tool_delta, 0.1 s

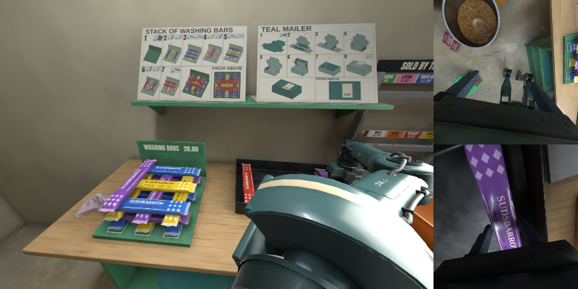R 541 466 503, 2 100 0, 99 -1 -17, 59. L -454 148 -53, 0 100 0, 57 0 82, 110. Base. Head -55 26. Camera 508, 0 44 90, 100 0 0

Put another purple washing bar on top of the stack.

R500500500500500500460 L500500500
